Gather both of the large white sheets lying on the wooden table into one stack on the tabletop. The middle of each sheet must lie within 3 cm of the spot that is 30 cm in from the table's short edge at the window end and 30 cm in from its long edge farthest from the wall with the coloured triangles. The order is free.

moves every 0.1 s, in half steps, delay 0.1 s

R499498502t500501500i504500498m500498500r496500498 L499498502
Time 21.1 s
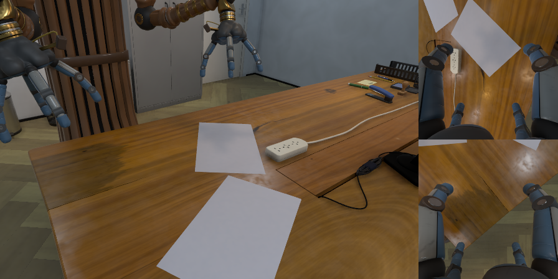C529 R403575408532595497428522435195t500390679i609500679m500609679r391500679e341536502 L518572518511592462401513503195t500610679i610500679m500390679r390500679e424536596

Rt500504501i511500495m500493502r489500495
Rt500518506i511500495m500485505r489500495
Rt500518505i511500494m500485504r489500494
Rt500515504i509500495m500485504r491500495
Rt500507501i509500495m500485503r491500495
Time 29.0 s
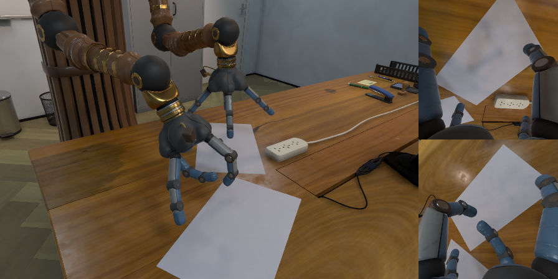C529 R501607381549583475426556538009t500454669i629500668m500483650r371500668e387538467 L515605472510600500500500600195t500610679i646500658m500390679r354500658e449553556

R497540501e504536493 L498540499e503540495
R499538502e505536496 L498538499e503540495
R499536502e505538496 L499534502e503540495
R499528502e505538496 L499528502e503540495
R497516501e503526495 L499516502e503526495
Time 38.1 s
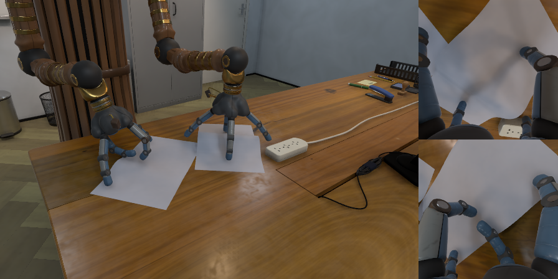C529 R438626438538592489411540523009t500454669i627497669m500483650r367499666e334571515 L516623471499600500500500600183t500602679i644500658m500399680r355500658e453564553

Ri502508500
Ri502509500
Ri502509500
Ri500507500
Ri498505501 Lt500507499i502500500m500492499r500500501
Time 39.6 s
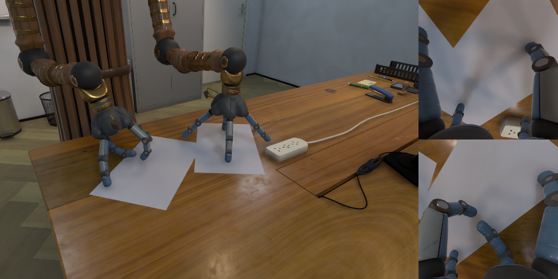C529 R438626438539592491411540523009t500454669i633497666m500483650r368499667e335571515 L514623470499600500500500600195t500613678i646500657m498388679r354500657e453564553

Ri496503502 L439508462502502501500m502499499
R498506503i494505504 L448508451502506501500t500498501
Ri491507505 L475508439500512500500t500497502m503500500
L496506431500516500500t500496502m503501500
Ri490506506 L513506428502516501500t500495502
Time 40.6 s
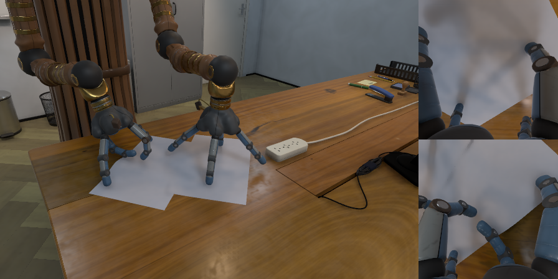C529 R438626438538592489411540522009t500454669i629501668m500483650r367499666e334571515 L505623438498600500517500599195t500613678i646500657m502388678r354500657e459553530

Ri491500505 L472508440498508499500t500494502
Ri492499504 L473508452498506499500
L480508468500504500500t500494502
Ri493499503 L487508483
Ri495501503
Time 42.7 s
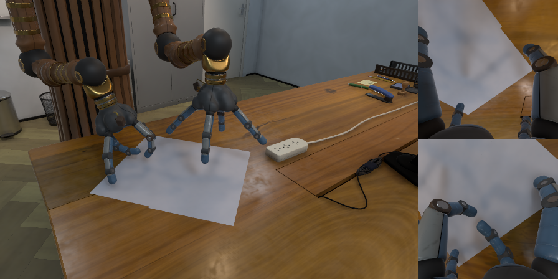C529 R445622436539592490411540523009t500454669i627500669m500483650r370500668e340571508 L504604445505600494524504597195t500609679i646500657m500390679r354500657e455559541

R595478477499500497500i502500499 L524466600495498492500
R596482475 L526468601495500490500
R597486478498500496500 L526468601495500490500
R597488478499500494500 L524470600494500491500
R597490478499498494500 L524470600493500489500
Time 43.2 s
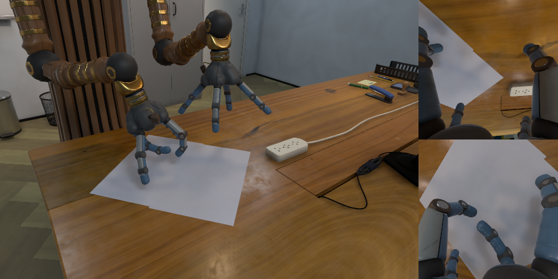C529 R469618430540591490412541523009t500454669i629500668m500483650r370500668e355569495 L511596468512599488525508597195t500610679i646500657m500390679r354500657e450566557

R598492476499498494500 L524470600491498487500
R598494476497500493500 L524468600490498486500
R598494476497500493500e567464446 L524468600491500485500
R598496476498500492500 L521468591491500485500
R594500474498500492500 L517472577491498487500
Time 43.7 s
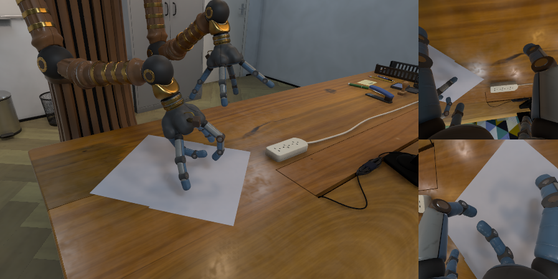C529 R497616424543590489413544522009t500454669i629500668m500483650r370500668e374561480 L518588495523595479526515595195t500610679i646500657m500390679r354500657e439570577

R595504477498498492500 L512478555492498490500
R596504475496498491500 L506484535495500492500
R585508478498500489500 L503492518
R568512482496500488500
R545514488496500488500 L497498501
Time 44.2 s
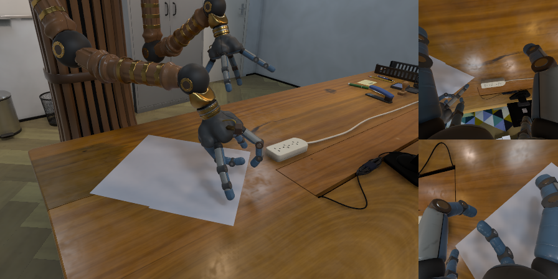C529 R523618417549587489416550521009t500453669i629500668m500483650r370500668e394547469 L522583508531591473527518594195t500610679i646500657m500390679r354500657e432571586

R522512495498498489500
R506508499
hold
L497498501498500499500
hold
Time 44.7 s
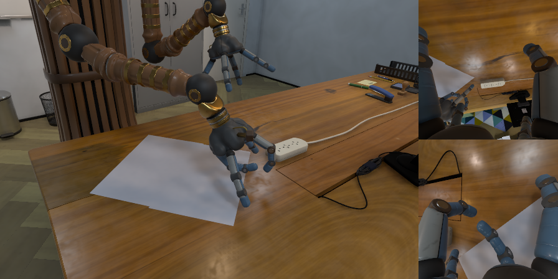C529 R530620416554583488419555519009t500453669i629500668m500483650r370500668e399544468 L522583508531591474527518595195t500610679i646500657m500390679r354500657e432571586

hold
hold
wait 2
R497496498
hold
hold
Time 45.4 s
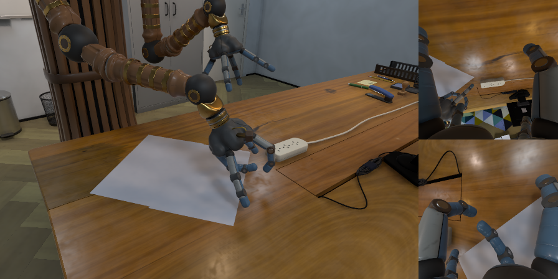C529 R530620415554583488419556519009t500453669i629500668m500483650r370500668e399544468 L522583508531591473527519594195t500610679i646500657m500390679r354500657e432571586

hold
R497504501
R496510500
R497520498498502499500
R497526498
R496524500
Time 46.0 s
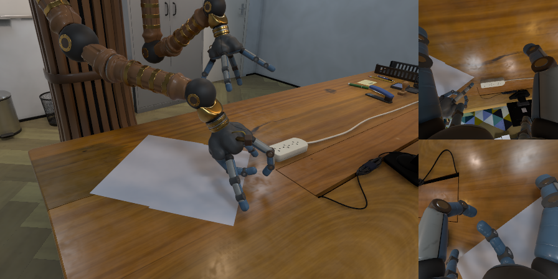C529 R530624415554583487419556520009t500453669i629500668m500483650r370500668e399543468 L522583508531591473527519594195t500610679i646500657m500390679r354500657e432571586

R496514500
R489506502
R480504506502500501500i499502501r502501502
R463504510i499503501r503503503
R449504513501502503500i497505502r503505504
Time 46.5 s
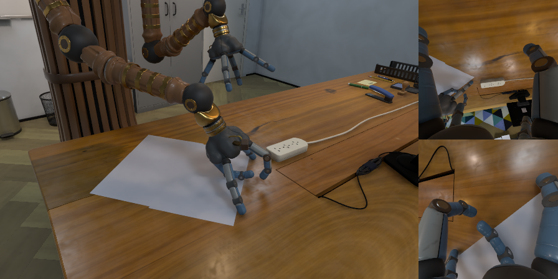C529 R527626416554583487419556520009t500453669i631499667m500483650r370499668e396546470 L522583508531591473527519594195t500610679i646500657m500390679r354500657e432571586

R434504518501502506500i496506502r504506503
R425504521501500506500i494507503r505507503
R421506524501500506500e437542522
R420508523503500507500
R421510521503500507500
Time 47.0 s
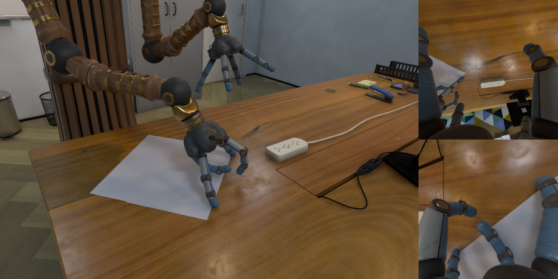C529 R510625420552585487418553521009t500453669i628503669m500483650r371501670e382556475 L522583508531591473527519594195t500610679i646500657m500390679r354500657e432571586

R421510521503500507500i501497499r497498497
R421510524503500507500i502495499r495496496
R423508525503500507500i503494499r496495496
R432504518501502506500r496497496
R443502516501500506500i499502501r499500498
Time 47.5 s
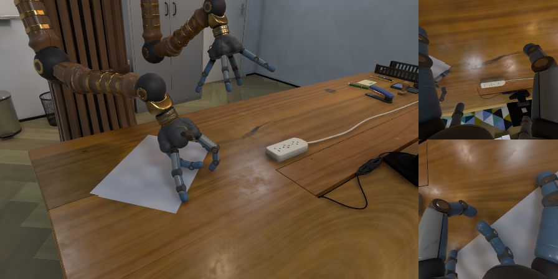C529 R490627426548587488416549522009t500453669i632496667m500483650r367497666e367564485 L522583508531591473527519594195t500610679i646500657m500390679r354500657e432571586

R459500512502500504500i495507503r503503502
R475500506i496509502
R486502503i497509501r504503503
Ri497509501r505503504
Rr506505505
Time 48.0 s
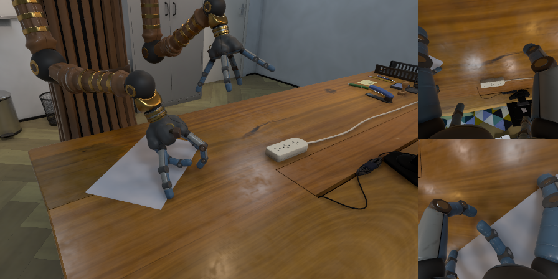C529 R483626428546588488415548521009t500453669i631501667m500483650r368498666e361567490 L522583508531591473527519594195t500610679i646500657m500390679r354500657e432571586

Ri494505503r506506505
Ri492501504r508507506
Ri491497505r510507505
Ri490494506r506506504
R499502502i490492506r502504501
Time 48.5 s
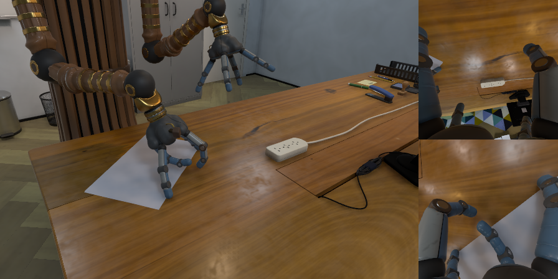C529 R483626427546588488415547522009t500453669i630501667m500483650r370501668e361567489 L522583508531591473527519594195t500610679i646500657m500390679r354500657e432571586

R503494499
R501474498
R493448493499500502500i510508494r496494496
R470432491496500502500i510507494r499494498
R445430489496502502500i507504496r500496500
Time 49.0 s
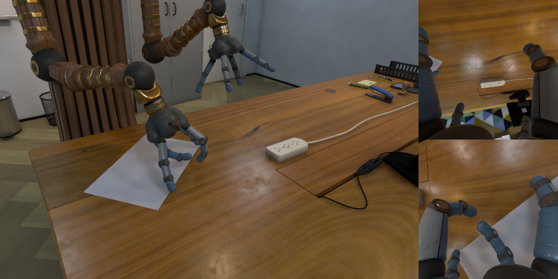C529 R482618426545588488415547522009t500453669i626499670m500483650r369501668e361567489 L522583508531591473527519594195t500610679i646500657m500390679r354500657e432571586

R424436490497502505500r502500501
R412442489497502505500i499499501
R408452489497504505500
R405458490496504507500
R402460490493504507500
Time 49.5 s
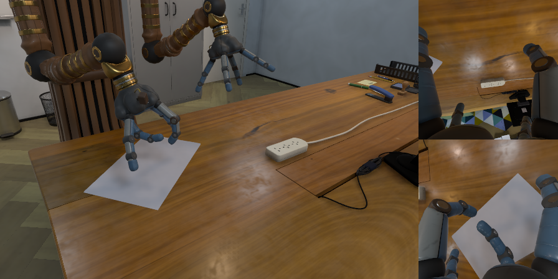C529 R458602423542589483413545523009t500453669i630500668m500483650r371500668e350570497 L522583508531591473527519594195t500610679i646500657m500390679r354500657e432571586

R401460492493504507500
R401460492495504508500
R402462490495504508500
R404462491493506507500
R404460491492506509500
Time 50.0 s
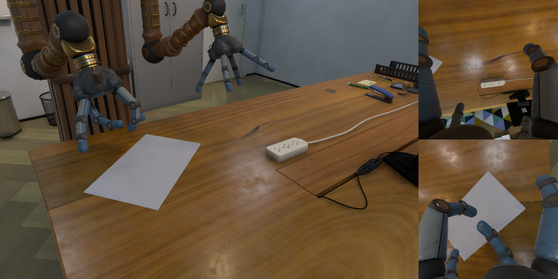C529 R434592420536590476412542523009t500453669i629500668m500483650r371500668e343571505 L522583508531591473527519594195t500610679i646500657m500390679r354500657e432571586

R410460493493506512500
R424464492494506510500
R444472495495504508500
R463480495496504507500
R479488499
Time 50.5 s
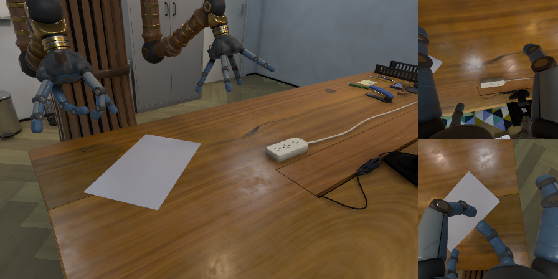C529 R414583418529591469410537524009t500453669i629500668m500483650r371500668e337571511 L522583508531591473527519594195t500610679i646500657m500390679r354500657e432571586

R491494499
R497498501499500502500
hold
hold
hold
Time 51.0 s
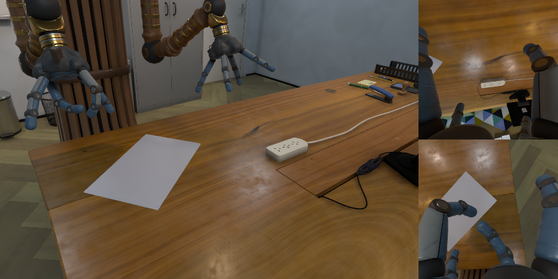C529 R412582418527591468410536525009t500453669i629500668m500483650r371500668e337571511 L522583508531591473527519594195t500610679i646500657m500390679r354500657e432571586

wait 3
Rt500459511i465500511m500547528r535500511
Rt500454511i470500511m500609531r529500511
Rt500453506i483500508m500609525r517500508
Rt500474500i504500502m500580505r496500502
Rt500485499m500537495
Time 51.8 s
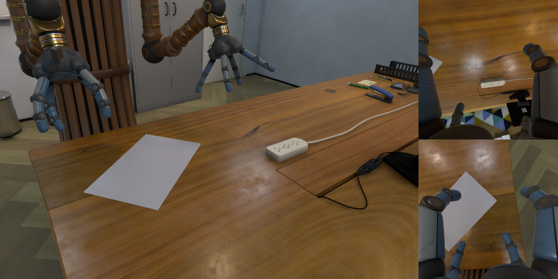C529 R412582418527591468410536525158t500404680i604500679m500582684r396500679e337571511 L522583508531591473527519594195t500610679i646500657m500390679r354500657e432571586

Rt500490499m500519496
Rm500510497
hold
hold
hold
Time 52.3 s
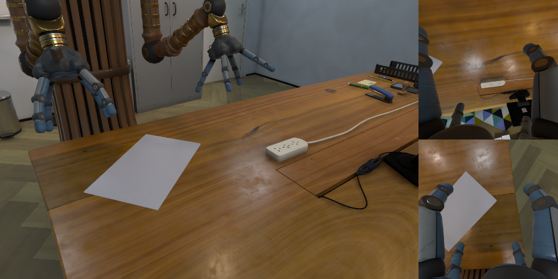C529 R412582418527591468410536525195t500390679i610500679m500609679r390500679e337571511 L522583508531591473527519594195t500610679i646500657m500390679r354500657e432571586

hold
hold
hold
hold
hold
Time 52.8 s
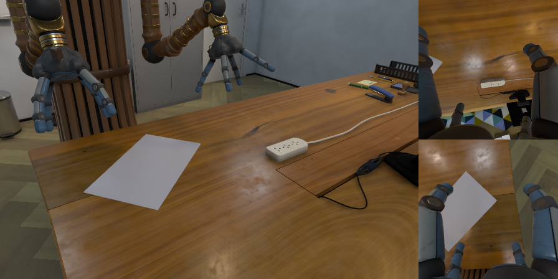C529 R412582418527591468410536525195t500390679i610500679m500610679r390500679e337571511 L522583508531591473527519594195t500610679i646500657m500390679r354500657e432571586

hold
hold
hold
hold
hold
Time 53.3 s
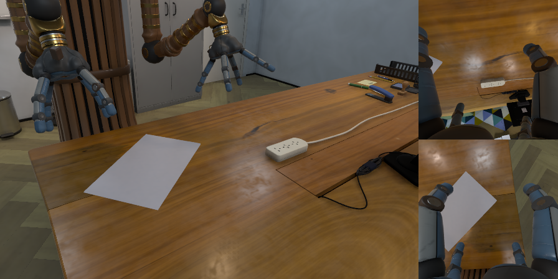C529 R412582418527591468410536525195t500390679i610500679m500610679r390500679e337571511 L522583508531591473527519594195t500610679i646500657m500390679r354500657e432571586

done
